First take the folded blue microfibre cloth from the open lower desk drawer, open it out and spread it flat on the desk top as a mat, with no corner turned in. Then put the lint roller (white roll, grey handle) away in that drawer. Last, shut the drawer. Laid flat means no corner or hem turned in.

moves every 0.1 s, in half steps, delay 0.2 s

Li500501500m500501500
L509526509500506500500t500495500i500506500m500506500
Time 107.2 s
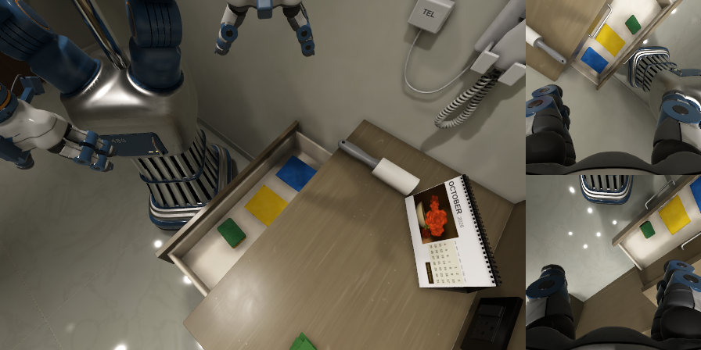C561 R411585307500600500600500505115t500428616i515570617m485570617e353520357 L500560347500600500400500495114t500572616i515429617m485429617e459507413

L522566521500518500500t500488500i500512500m500512500
L531592529500524500500t500488500i500511500m500511500
L532598531500526500500t500490499i500511499m500511499
L531598529500526500500t500490499i500511499m500511499
L531598529500526500500t500489500i500511500m500511500
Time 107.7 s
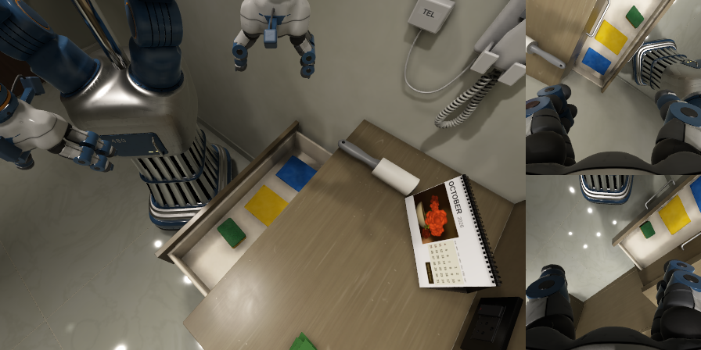C561 R411585307500600500600500505115t500428616i515570617m485570617e353520357 L506578352500600500401500511095t500560616i515442618m485442618e460508412

L532596531500524500500t500488500i500512500m500512500
L532596531499524498500t500488500i500511500m500511500
L532596531499526498500t500497500i500503500m500503500
L531596529500526500500t500488498i500510499m500510499
L531598529500526500500t500497500i500503500m500503500
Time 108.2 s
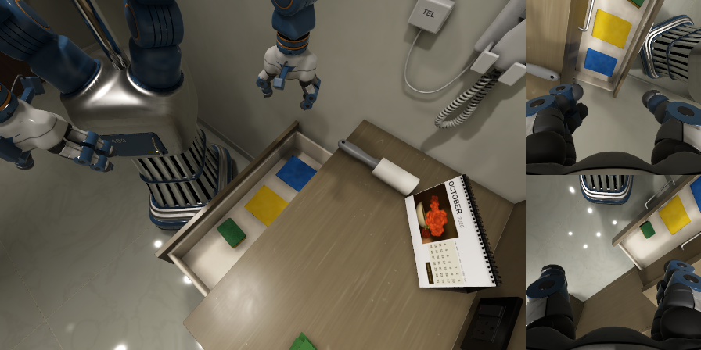C561 R411585307500600500600500505115t500428616i515570617m485570617e353520357 L514605360500600500406500534066t500545616i515456617m485456617e466511406

L532598531500526500500t500491499i500507499m500507499
L532596531499526498500t500501500i500499500m500499500
L532596531499524498500i500499500m500499500
L532596531500524500500
L532598531500526500500
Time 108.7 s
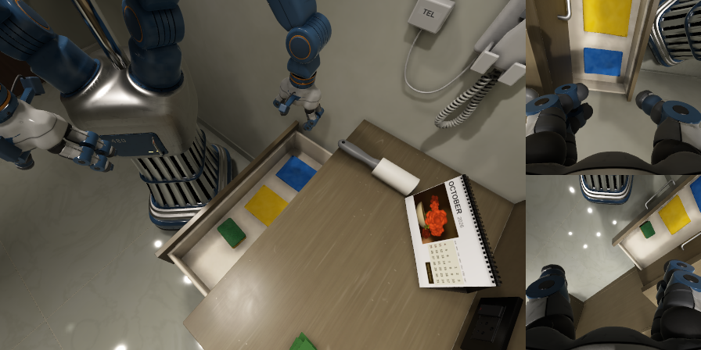C561 R411585307500600500600500505115t500428616i515570617m485570617e353520357 L523631368500600500417500556057t500540615i515461617m485461617e478520394

L531598529499526498500
L530598528499526498500
L527596525500528500500
L524596523500528500500
L517592517499532498500
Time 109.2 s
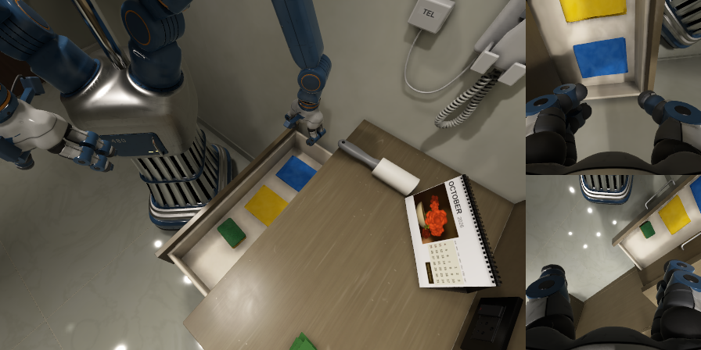C561 R411585307500600500600500505115t500428616i515570617m485570617e353520357 L532661377499600500435499576059t500542615i515460617m485460617e495538390

L511586512499536498500
L506582508500536500500
L505582507500536500500
L503584505500536500500
L502584503500536500500
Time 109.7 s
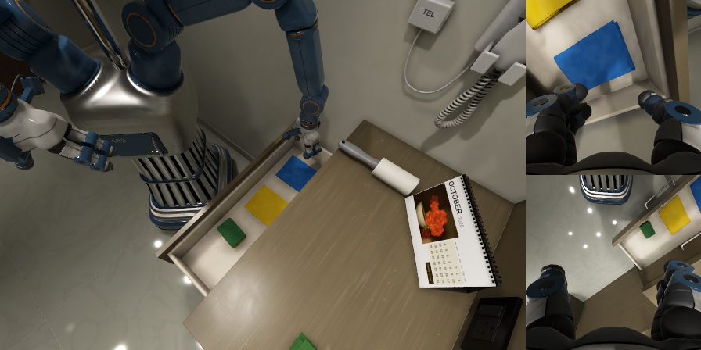C561 R411585307500600500600500505115t500428616i515570617m485570617e353520357 L535683379500600500461500592059t500542615i515460617m485460617e506558390

L502562503499528498500
L500526503
hold
hold
L498504501
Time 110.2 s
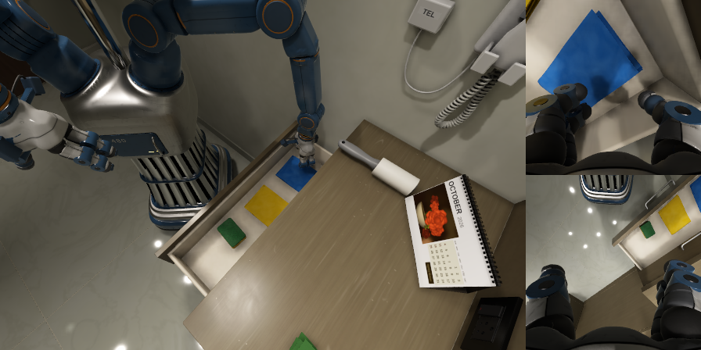C561 R411585307500600500600500505115t500428616i515570617m485570617e353520357 L535696380500600500479500598059t500542615i515460617m485460617e509569391

L497530512498500501500
L493556525497502500500
L493564527496502498500
L492558520496502498500
L497548512
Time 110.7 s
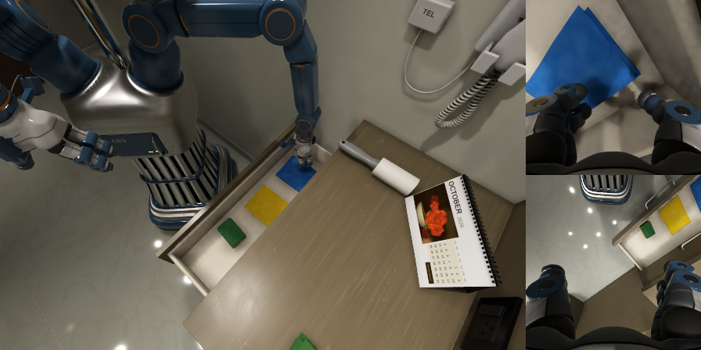C561 R411585307500600500600500505115t500428616i515570617m485570617e353520357 L534705384500600498480502598059t500542615i515460617m485460617e511578394

L498536504
L500524500
L500516500
hold
hold
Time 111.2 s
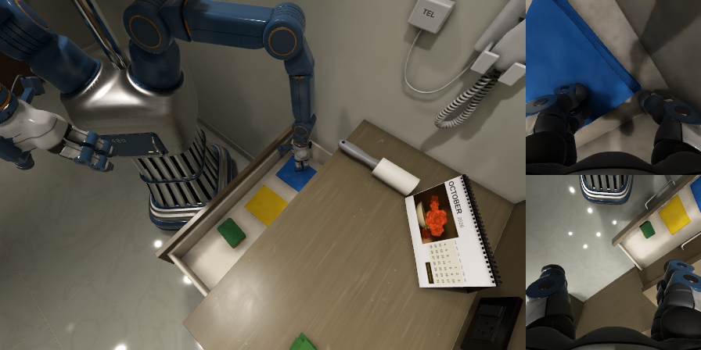C561 R411585307500600500600500505115t500428616i515570617m485570617e353520357 L533714385501600497481503598059t500542615i515460617m485460617e512586396

Li500499501m500499501
L498504501
Lt500498501i500501501m500501501
L499502498t500497500i500502500m500502500
L500498497t500498500
L499498496504500502500t500498500i500502500m500502500
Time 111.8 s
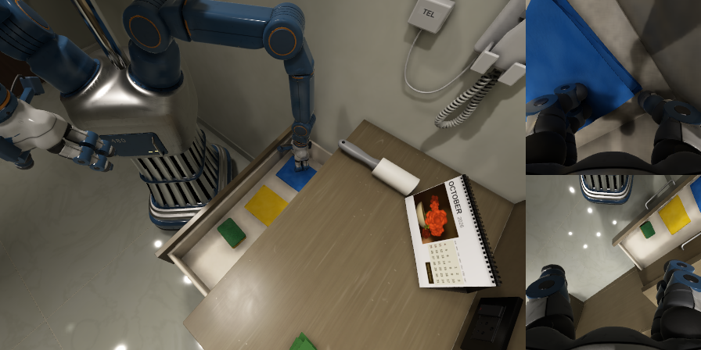C561 R411585307500600500600500505115t500428616i515570617m485570617e353520357 L533714385501600496481504598056t500540616i515461617m485461617e512586396

L501498494506500501500t500493499i500505499m500505499
L501498494506500501500t500496500i500504500m500504500
L501498494507500503500t500495499i500504500m500504500
Lt500490498i500508499m500508499
L501500494503500500500t500485495i500512497m500512497
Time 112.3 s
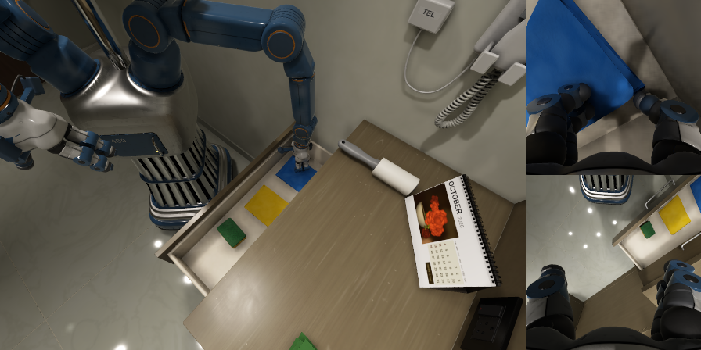C561 R411585307500600500600500505115t500428616i515570617m485570617e353520357 L534714384500600500481500598047t500535615i515465617m485465617e511586392

L501500494503500500500i500512497m500512497
Lt500489496i500510497m500511497
L500500497t500493498i500508498m500508498
L501500494t500495499i500506499m500506499
L503498493t500496499i500505499m500505499
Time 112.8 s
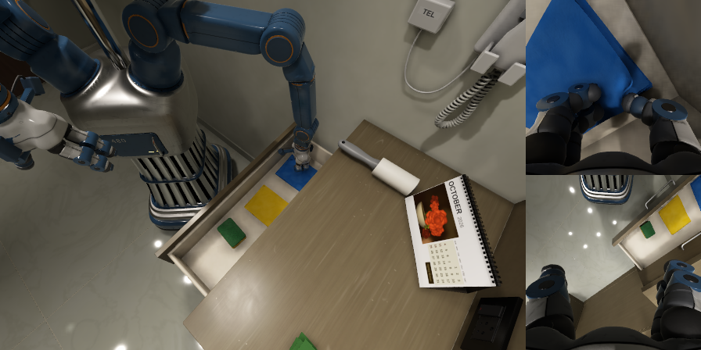C561 R411585307500600500600500505115t500428616i515570617m485570617e353520357 L534714383499600502480498598018t500519610i515479614m485479614e511586390

L503498493t500496499i500505499m500504499
L501500494m500504499
L499500496502500499500t500498501i500502500m500502500
L502500496t500509507i500494505m500494505
L501500494501500502500t500506507i500496505m500496505
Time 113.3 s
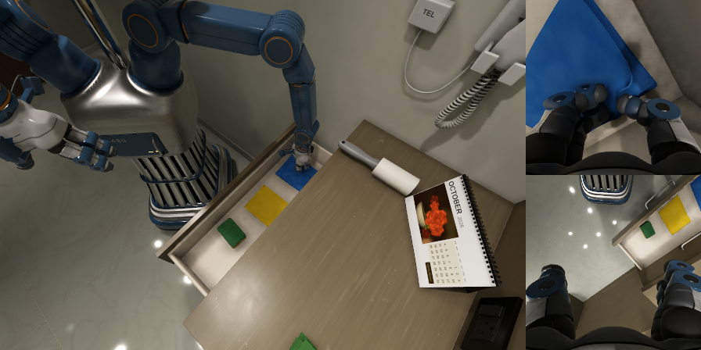C561 R411585307500600500600500505115t500428616i515570617m485570617e353520357 L534714381500600503480497598007t500515610i515484613m485485613e510586388

L500500497t500503505i500498504m500498504
L501500494t500500501i500499501m500499501
L501502494502500499500t500492496i500506498m500506498
L501502494t500487492i500510495m500511495
L501500494t500487492i500511495m500511495
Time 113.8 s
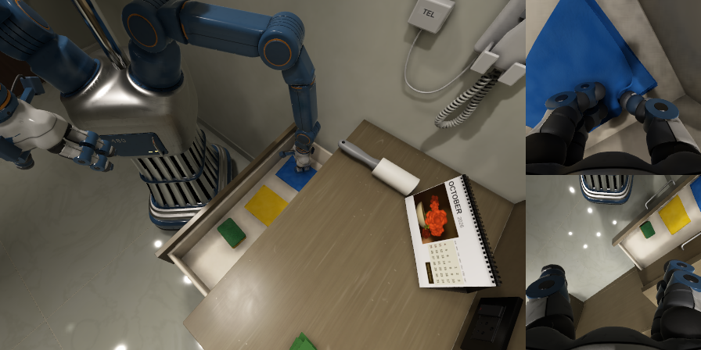C561 R411585307500600500600500505115t500428616i515570617m485570617e353520357 L534714380499600504480496598013t500518615i515482616m485483617e510587387

L500500497501500502500
L500500497t500495497
hold
Lm500505497
Li500505497
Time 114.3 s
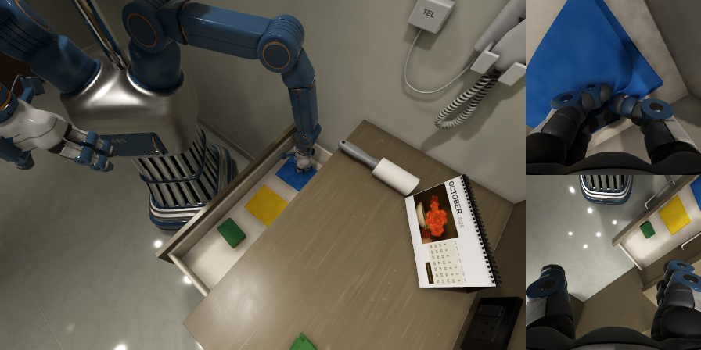C561 R411585307500600500600500505115t500428616i515570617m485570617e353520357 L535714378499600504481495598000t500510611i515489614m485489614e510587386

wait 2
L500492500
L500484497
L500480497
L502480496t500495497
L501476494
L500472493
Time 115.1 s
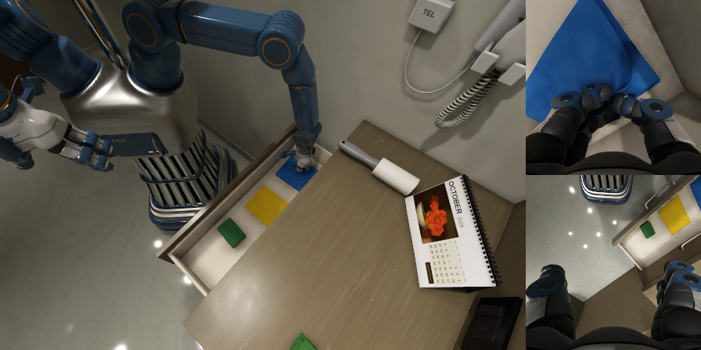C561 R411585307500600500600500505115t500428616i515570617m485570617e353520357 L535710378499600504480496598000t500510611i515489614m485490614e510584385

L503464490
L502462489
L503474493
hold
hold
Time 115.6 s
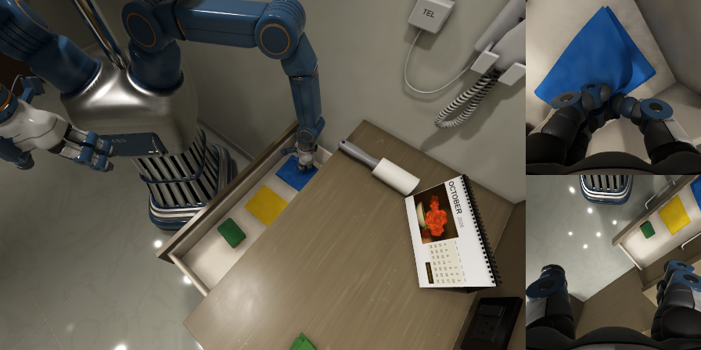C561 R411585307500600500600500505115t500428616i515570617m485570617e353520357 L535702375499600504480496598000t500510611i515489614m485490614e509576384

hold
R517516513508508494500t500502500i500496500m500496500 L500464497
R536534523519518489500t500509500i500491500m500491500 L501430492497500500500
R541542527522522486500t500512500i500489500m500489500 L503416490496500498500
R543542526522522486500t500511499i500489499m500489499 L500418493497500500500t500495497
R543542529522520486500t500510499i500490499m500490499 L499418491496500501500
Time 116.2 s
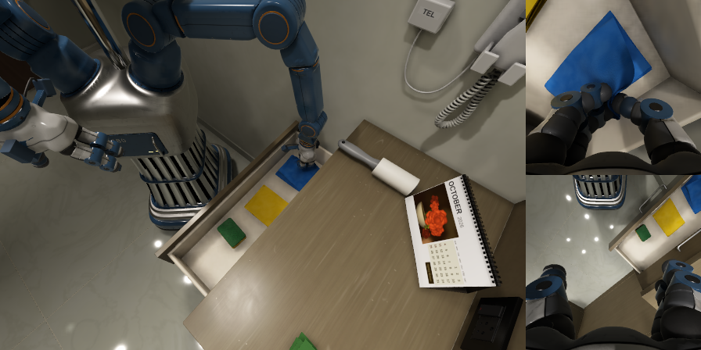C561 R416590310506599509600495496108t500433617i515564618m485564618e355523353 L536692375499600503480497598000t500510611i515489614m485490614e507565386

R544542527524520485500t500511500i500489500m500489500 L499416491496498501500
R543542529524520485500t500512500i500488500m500488500 L497410492497490500500
R541542527521520485500t500512500i500488500m500488500 L493404490499482498500t500495497
R540542525521522485500t500511500i500488500m500488500 L490402493500476500500
R541542527522522486500t500512500i500488500m500488500 L487402492501474502500
